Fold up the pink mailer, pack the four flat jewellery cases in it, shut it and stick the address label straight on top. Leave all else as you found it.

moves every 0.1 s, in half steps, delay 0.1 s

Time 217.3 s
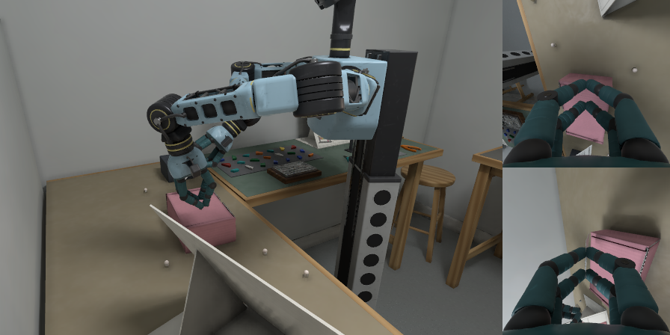C521 R458586478430564467557577528000t518495631i519505631m481504630r481493630e491531570 L468588425523597512413526458000t519506631i519494631m481493631r481505631e528518399

R517500394500500500500
R511500446 Lt500497499i500506498m500505498r500495498
Li500506497r500495497
Lt500497498
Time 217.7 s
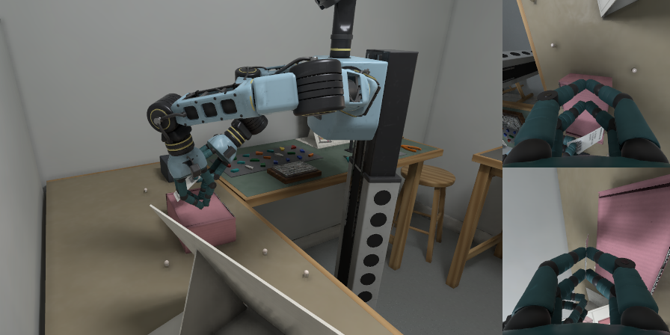C521 R461586457431565468558576528000t518495631i519505631m481504630r481493630e496534550 L468588425523597512413526458000t519506631i519493632m481493631r481505632e528518399

R500498504 L501498504i500505497
Rm500485492r500517491
R503508501
R503524501 Lt500497499
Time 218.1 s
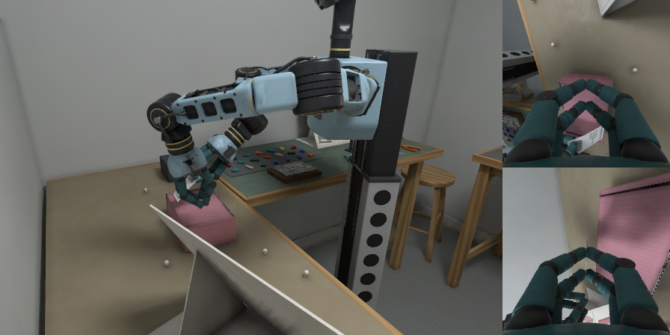C521 R461586457431564468558577528000t518495631i519505631m481504630r481493630e496534550 L468588425523597512413526458000t519506631i519493631m481493631r481506631e528518399

R504536505
R509538507 Lt500498499m500504498
R515534509498498501500 L487504527r500495498
R522532511 L463516569i500504498
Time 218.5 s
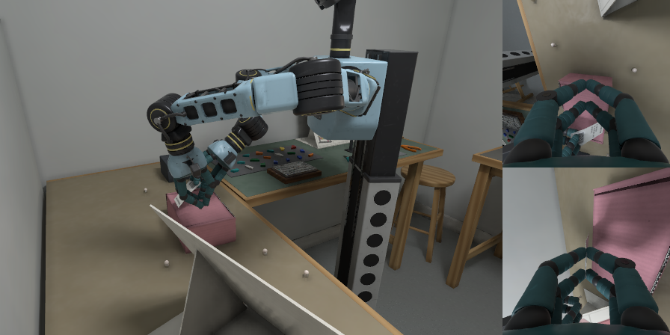C521 R461590457431564468558577528000t518495631i519505631m481504630r481493630e497537550 L468588425523597512413526458000t519506631i519493631m481493631r481506631e528518399

R522532513 L440528608
R523532514 L427534633m500504498
R520532513 L433540628499500503500r500496498e412516587
R522532511 L448546607499500507500e436520571
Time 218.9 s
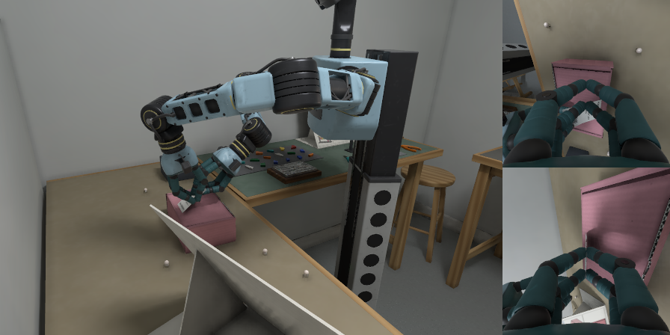C521 R465597459431564467557577528000t518495631i519505631m481504630r481493630e496539551 L460591438524596511413527458000t519506631i519493631m481493631r481505631e517519408

R518526508 L472554574496500512500e462518545
R515516505502500499500 L491558542495500515500e486516519
L504552520495498515500
L505540507t500498499
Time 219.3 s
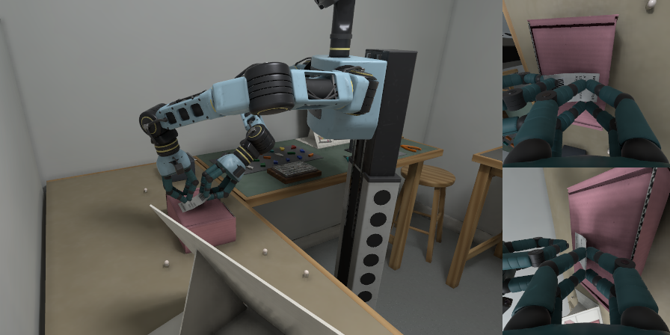C521 R467601460431564467557577528000t518495631i519505631m481504630r481493630e497542551 L453599452521597510412523458000t519506631i519493631m481493631r481506631e508522417

L503530503
L503524503499500503500
L503518503
L505516502t500490495i500519490m500518490r500483490
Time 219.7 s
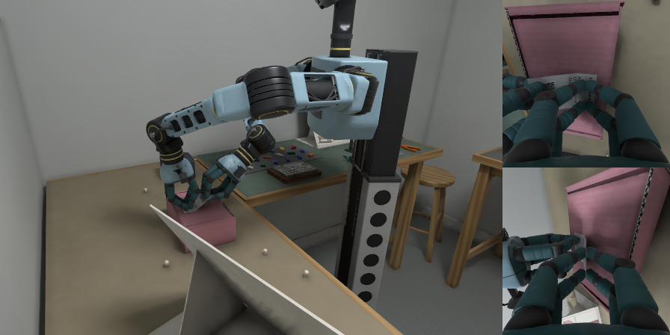C521 R468602460431564467558577528000t518494631i519505631m481504630r481493630e497541550 L453606454516598508412518457000t519505630i519493631m481492631r481505630e508523417

Lt500481488i500532478m500532478r500471479
Lt500477484i500538470m500538470r500465472
R501498502
hold
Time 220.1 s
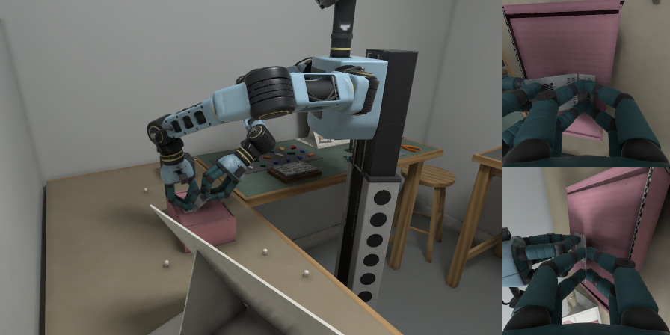C521 R468602460431564467558577528000t518494631i519505631m481504630r481493630e497542550 L453606454515599508411517457000t519503628i519494630m481493630r481502629e508524417

Lt500477486
Li500538471
Lm500538471r500465473
R500498504
hold
Lm500539470
Li500539470
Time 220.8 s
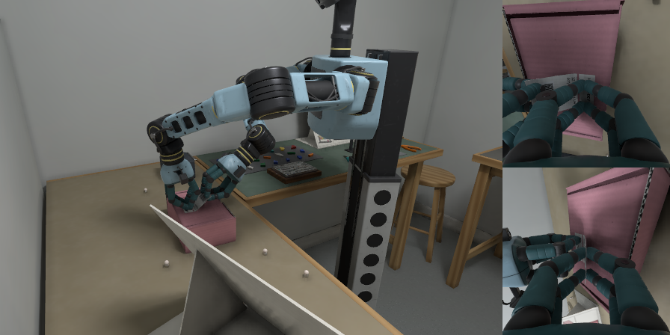C521 R468602460431564467558577528000t518494631i519505631m481504630r481493630e497541550 L453606454515599508411517457000t519502628i519493630m481493631r481502629e508524417

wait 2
R498498501t500506498i500491496m500492497r500509496
R496498500t500501500i500501500m500499500r500501500 L505514502
R494496500t500498500i500502500m500502500r500498500
R493498499t500496500i500504500m500504500r500496500 Lt500477485
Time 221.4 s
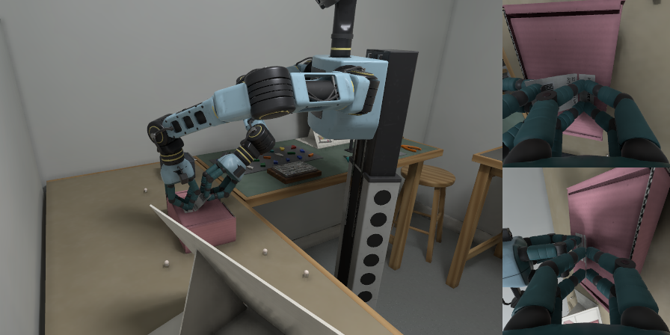C521 R467601460431564467558577528000t518494631i519506631m481505631r481493630e497541551 L453606454515599508411517457000t519503629i519494631m481493631r481502629e508524417

Rt500489500i500511500m500511500r500489500
Rt500488500i500515500m500515500r500487500
Ri500515500m500511500r500492500
R499498503i500511499m500505500
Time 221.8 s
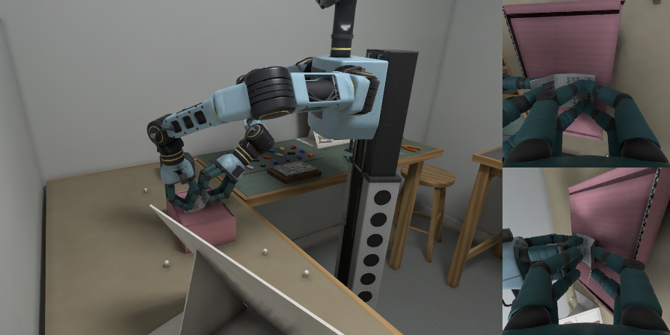C521 R467601460431564467558576528019t518483631i519518631m481517631r481482630e497541550 L453606454515599508411517457000t519503629i519494631m481493631r481502629e508524417

Rt500497500i500507500r500498501
Rr500498501
Ri500501500r500497501
Rt500497501i500499500
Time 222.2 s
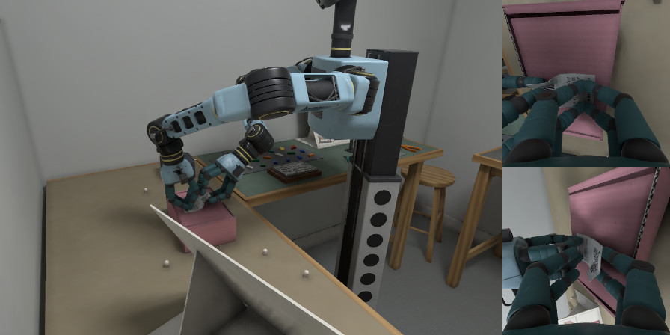C521 R467601460431564467558577528028t518482630i519526631m481520631r481482631e497541550 L453606454515598508411517457000t519503629i519494631m481493631r481502629e508524417

Rt500496501i500498500
Ri500497500r500496501
Ri500496500
Ri500496501
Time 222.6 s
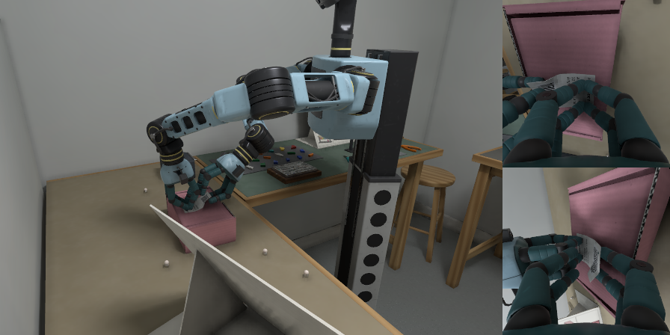C521 R467601460431564467558576528026t518481631i519524631m481520631r481481631e497541550 L453606454516598508412518457000t519503629i519494631m481493631r481502629e508524417

Rt501496501
Rr500496501
R499500503t500495501i500498500
R503500503r500495501
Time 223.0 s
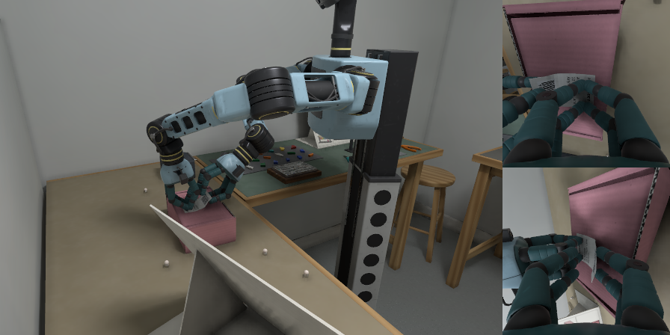C521 R467601460431564467558576528023t519481631i519521631m481520631r481481631e497541550 L453606454516598508412518457000t519503629i519494631m481493631r481502629e508524418

R506498504
R509498505t500496501r500496501
R509498507
R512500508
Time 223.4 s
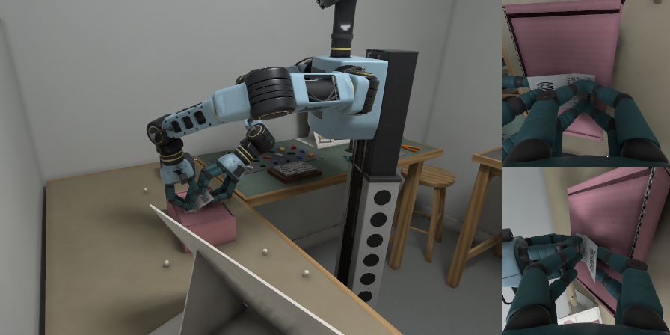C521 R467601461431564467558577528025t519478631i519519632m481520631r481478631e497541551 L453606454516598508411518457000t519502629i519494631m481493631r481502629e508524417

R514498507r500500501
R516498508t500502500i500500499r500502499
R517496510503502492500t500503499r500503499 L504514500
R520492511511502478500
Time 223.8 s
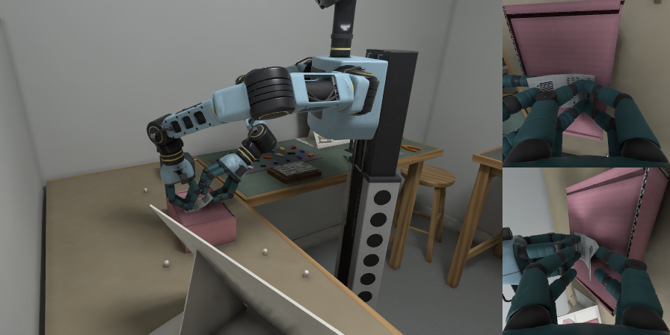C521 R469601461431564467558577528026t519478632i519519632m481520631r481478632e497541551 L453606454516598508411518457000t519502629i519494631m481493631r481501629e508524417

R518490512513502473500t500502500
R515492509511500478500t500501500i500501499
Ri500502499
Ri500503499
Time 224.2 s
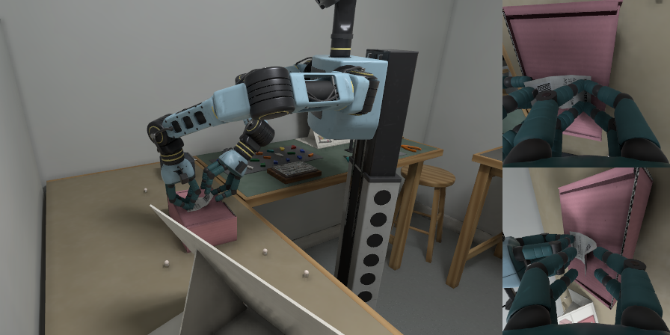C521 R471601462439573470566568532021t519480631i519517631m481520631r481479631e496540552 L453606454516598508411518457000t519502628i519493631m481492631r481501629e508524417

Ri500504499
hold
R505500502i500501500
R523504510499502503500i500500501 L505516502500502500500
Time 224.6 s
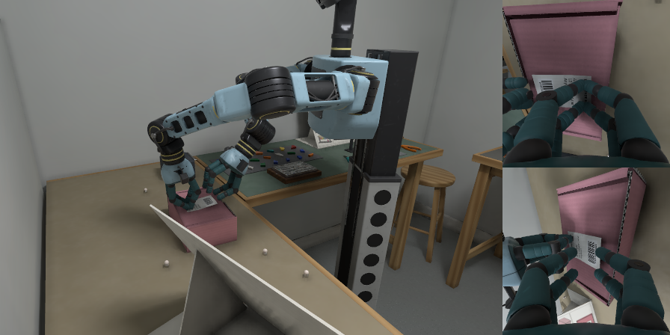C521 R472600463440574471567567532024t519480631i519521630m481520631r481479631e496540552 L453606454516598508411517457000t519502629i519493631m481492631r481501629e508524417

R545508521 L510516503
R559516528498502505500
R561526529 L510518503
R558542526499502503500
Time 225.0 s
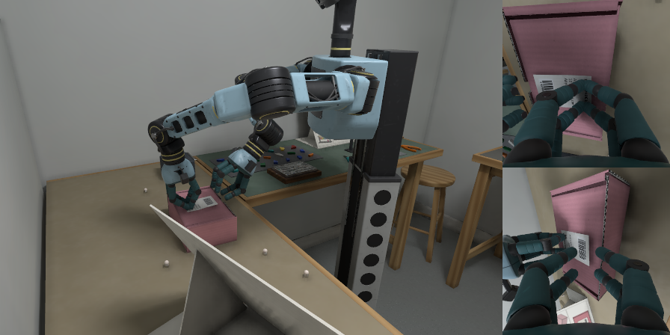C521 R479602466438573471566569531024t519480631i519521631m481520631r481479631e496540553 L453606454515598508411517458000t519503629i519494631m481492631r481501629e508524417

R545556521
R529566512
R513570506
R500560500
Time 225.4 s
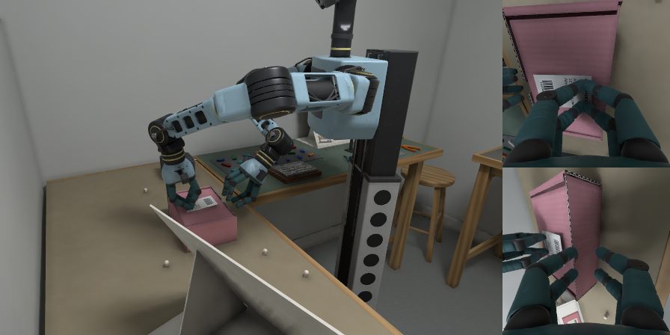C521 R485611469437572471565569530024t519480631i519521631m481520631r481479631e497545553 L453606454515599508411517458000t519503629i519494631m481492631r481501629e508524417

R491544499 L510518503
R491524499 L518518508
R494510500 L529518512
L536518515
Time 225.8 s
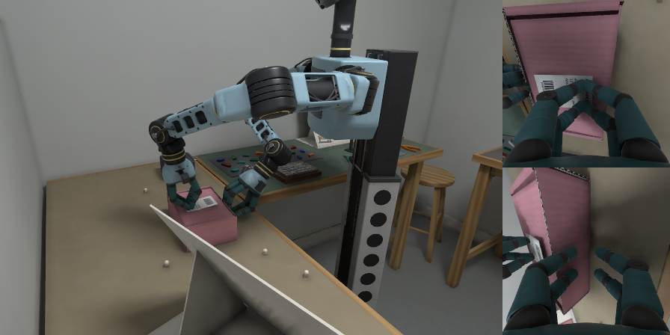C521 R484618469437572471565569530024t519480631i519521631m481520631r481479631e498549552 L454606455515599508411517458000t519503629i519494631m481492631r481501629e508524417

L539518517
L541518516e507498491
L541518516e506494493
Re500494496 L544520517e509498494
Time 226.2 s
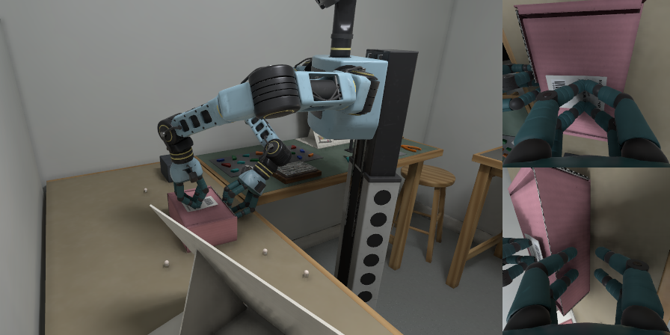C521 R484618469437572471565569530024t519480631i519521631m481520631r481480631e498549552 L459606457515599508411517458000t519503629i519495630m481493631r481502630e510523415

L544520519r500465471
L544520517
L541518516r500466472
L541518516
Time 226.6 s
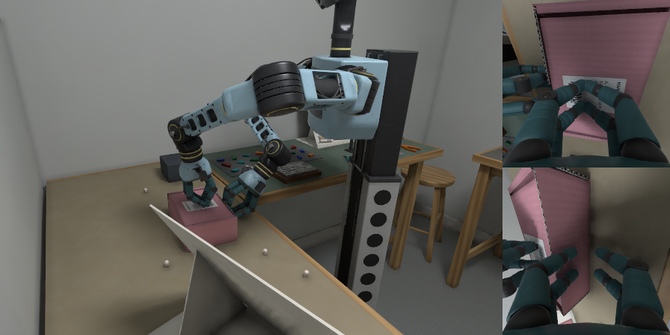C521 R484618469437572471565569530024t519480631i519521631m481520631r481480631e498549552 L465607460515599508411516458000t519503629i519494631m481493631r481502629e512521413

L539518517
L530518511
L520516507
L512508504
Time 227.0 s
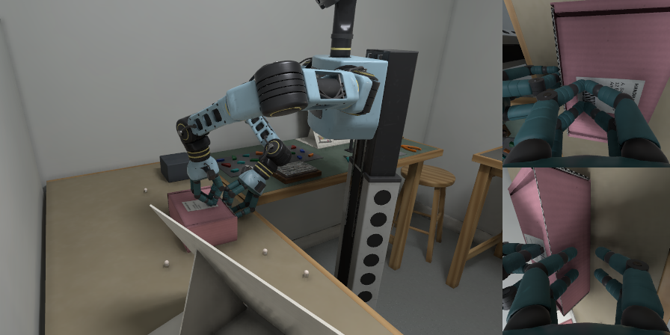C521 R484618469437572471565569530024t519480631i519521631m481520631r481480631e498548552 L469607462515599508411517458000t519503629i519494631m481493631r481502629e513521411

L507498501
L504488500
L499480498
L486476493
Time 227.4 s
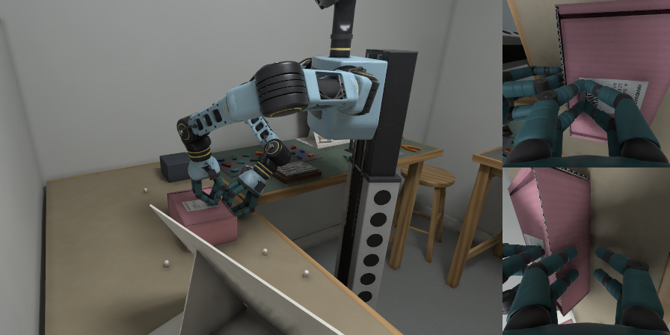C521 R484618469437572471565569530024t519480631i519521631m481520631r481480631e498548552 L470606462516598508411517458000t519503629i519494631m481493631r481502629e514521411

Rr500499501 L471480488e493492509
L461484483
L454488482
L453494480
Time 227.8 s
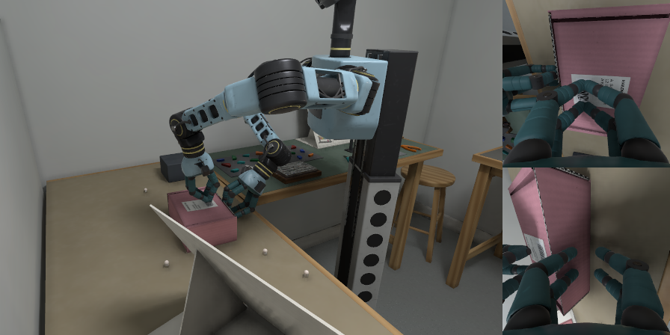C521 R484618469437572471565569530024t519480631i519521631m481520631r481480631e498548552 L466603460516598508411518458000t519503629i519494631m481493631r481502629e513520412

Rr500499500 L452500478
L452504478t500482489i500532477m500533477r500472479
L453506480t500488493i500524485m500525485r500480487
L469510487t500494497i500515492m500515492r500489493
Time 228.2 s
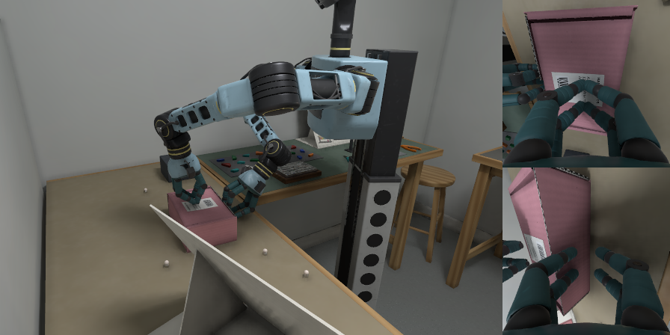C521 R484618469437572471565569530024t519480631i519521631m481520631r481480631e498548552 L457603455516598508411518458000t519503629i519494631m481493631r481502629e510521415

Rr500499500 L484514493t500501500i500505497m500505497r500499498
L497518499t500501500i500503498m500504498r500499499
L503520501m500503498r500499499
L503520503
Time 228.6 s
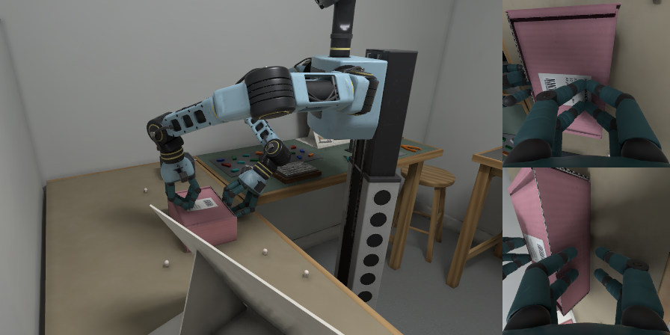C521 R484618469437572471565569530024t519480631i519521631m481520631r481480631e498548552 L453605454516598508411518458000t519506630i519493631m481492631r481505630e508523417

Rr500499500 L503520503e493504509
Lt500491496i500518490m500519490r500484492
L506518504t500482490i500532478m500532478r500472481
Lt500477485i500538470m500538470r500466473
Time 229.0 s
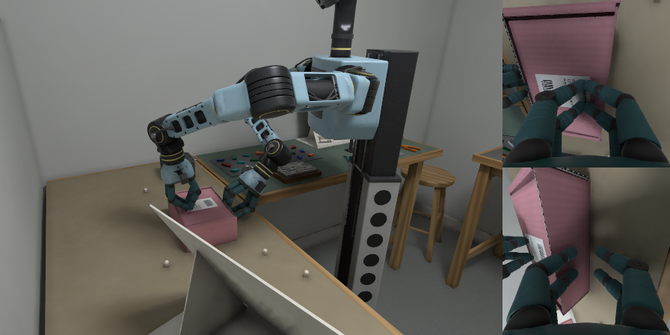C521 R484618469437572471565569530024t519480631i519521631m481520631r481480631e498548552 L453606454515599508411517458000t519503628i519493630m481492631r481503628e508523418

Lt500478486
R500500500r500501500 Lt500503503i500501501m500501501r500503503
Lm500502501
Lt500502503i500502501
L503518501t500497499i500513494m500514493r500492496
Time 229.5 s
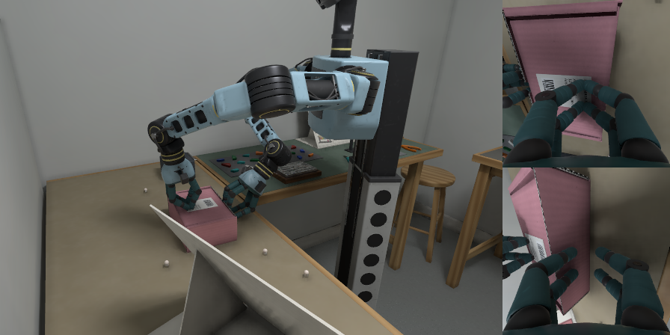C521 R485618469437572471565569530024t519480631i519521631m481520631r481480631e498549552 L453606454516598508411517458000t519503629i519492631m481491632r481502629e508523418

Lt500487492i500528482m500529482r500478485
Lt500478485i500540469m500540469r500467473
Lt500479486i500539470
hold
R497502499
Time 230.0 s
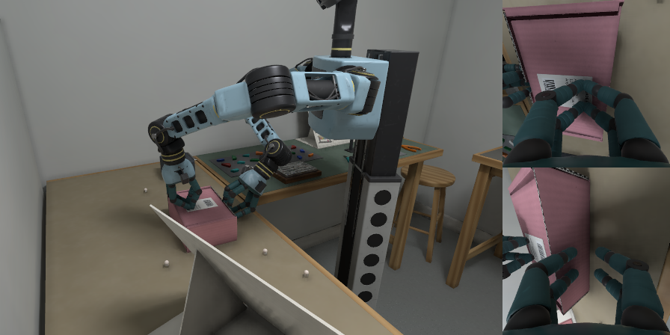C521 R485618469437572471565569530024t519480631i519521631m481520631r481480631e498549552 L454606454516598508411518458000t519501628i519493631m481492631r481501629e508524418

R497502499
hold
hold
hold
R514456514499506498500t500488500i500511500m500512500r500488500 L512470493498492501500t499486490i500533476m500533476r500473479
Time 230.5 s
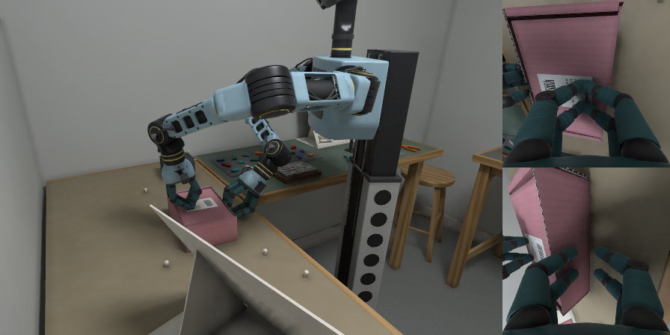C521 R484618468437572471565569530024t519480631i519521631m481520631r481480631e498549552 L454606454516598508411518458000t519502628i519493631m481492631r481501629e508524418

R525416529497512493500t500479500i500520500m500520500r500479500 L526430485496480501500t500506500i500509493m500509493r500497496
R516402550493532483500m500518500 L556412469493458505500t500528504i500477501m500477501r500529503
R497416566490550474500t500487500r500486500 L586424457491436504500t500539503i500464501m500465500r500539502
R479436575488564466500t500496500r500495500 L606448448491422504500i500466502r500536502
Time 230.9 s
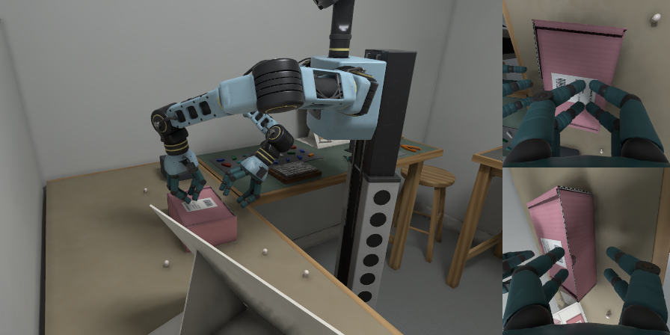C521 R486607473439575476572566522060t519461631i519537632m481537631r481462631e496545555 L458597451513599508418515445018t519519631i519485630m481484631r481514630e513519412

R464448577488570464500t500499500 L610462442492416501500t500515500m500481500r500520500
R458454577487572462500t500501500 L609468443492414501500t500504500m500493500
R456456578487574462500 L609470443492414501500i500498500m500498500e626536432
R459454579487572462500t500501500 L609468443490414502500r500501500e632550442
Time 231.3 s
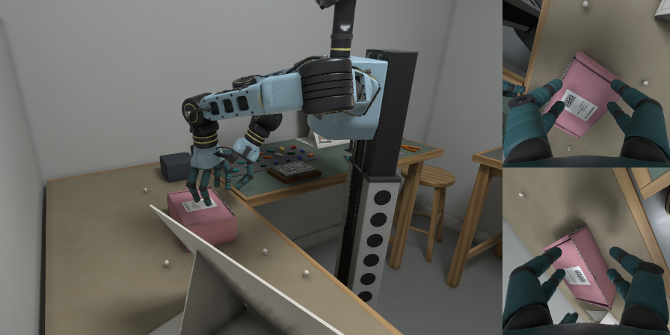C521 R481598486450586491586549486065t519459631i519540631m481540631r481459631e494544564 L476590441507599508452510413067t519542631i519459631m481459632r481541631e532517397

R459454581487572462500 L610468442489414500500t500499500
R459454581487572462500 L610468441489414500500m500501500
R457454580487572462500 L610468442489414500500i500501500r500499500
R457456580489572461500 L610468442489414500500
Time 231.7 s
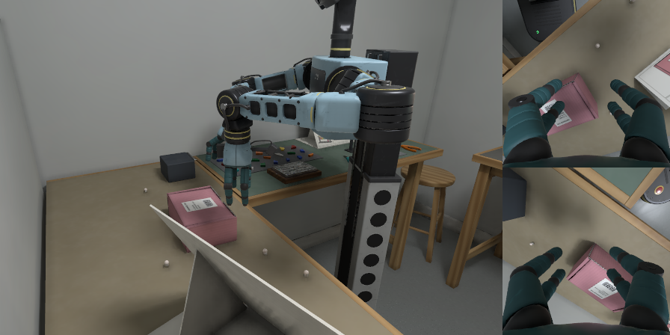C521 R474591499468595501581528448065t519459631i519540631m481540631r481459631e493545574 L494585431501600505500505400066t519541631i519459631m481459631r481541631e555527389

R458456582489572461500e500484548 L603470445489418500500
R458456582487572462500e499472552 L575480461493442499500
R461458579488568464500e499464552 L541488479495468498500
R473470556490548474500e500472537
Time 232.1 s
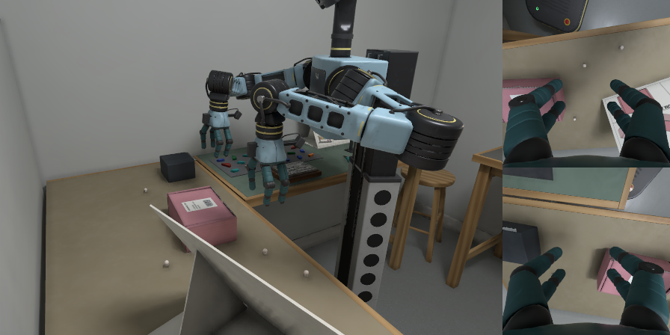C521 R467584512491600502556507417065t519459631i519540631m481540631r481459631e493543582 L509581423499600501540501408065t519541631i519459631m481459631r481541631e576538390

R484484530494526485500 L504498500
hold
L504500500500500500500
hold
